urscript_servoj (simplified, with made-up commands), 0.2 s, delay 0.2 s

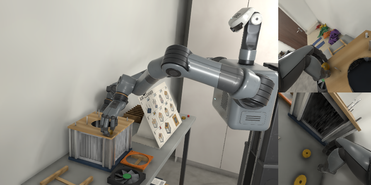R joints 65 56 -82 62 123 -43 -67, 671 -308 47, 8 -11 -99, 42 90 -7, 43, tips 17 17 124, 26 77 125, 6 77 124, -13 40 67. L joints 109 25 -112 88 91 -84 144, 608 27 195, 0 0 -100, -44 -90 0, 31, tips 17 -23 124, 26 -70 124, 6 -70 125, -13 -40 66. Torso joints 746. Base. Camera 502 1084 697, -1 -96 -29, -100 0 6
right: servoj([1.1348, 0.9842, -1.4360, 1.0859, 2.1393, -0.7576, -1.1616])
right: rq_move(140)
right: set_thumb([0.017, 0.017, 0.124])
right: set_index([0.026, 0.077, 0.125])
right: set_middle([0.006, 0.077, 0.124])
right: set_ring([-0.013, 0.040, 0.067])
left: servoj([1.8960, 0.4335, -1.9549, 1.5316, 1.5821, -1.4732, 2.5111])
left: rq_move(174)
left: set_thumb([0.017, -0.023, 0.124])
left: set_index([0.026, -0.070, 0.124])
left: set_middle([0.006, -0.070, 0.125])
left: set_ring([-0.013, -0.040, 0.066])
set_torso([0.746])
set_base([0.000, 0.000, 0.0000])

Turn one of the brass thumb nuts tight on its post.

right: rq_move(139)
right: set_index([0.027, 0.077, 0.125])
right: set_ring([-0.013, 0.041, 0.067])
left: servoj([1.8975, 0.4407, -1.9577, 1.5446, 1.5725, -1.4652, 2.5049])
left: rq_move(206)
left: set_thumb([0.017, -0.027, 0.124])
left: set_index([0.025, -0.064, 0.124])
left: set_middle([0.006, -0.064, 0.124])
